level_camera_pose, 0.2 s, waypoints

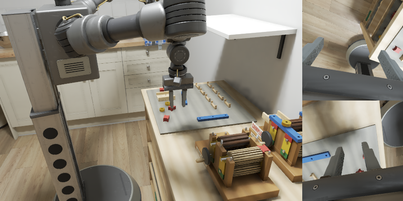R 86 434 797, 1 100 0, -99 1 -11, 37. L 19 354 1442, 0 100 0, 32 0 -95, 110. Base. Camera 575, -2 46 89, 100 5 0
R521609449501600500401501489037 L505589611500600500532500405110 B500500500

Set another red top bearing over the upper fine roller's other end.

R513612464500600500401500490037
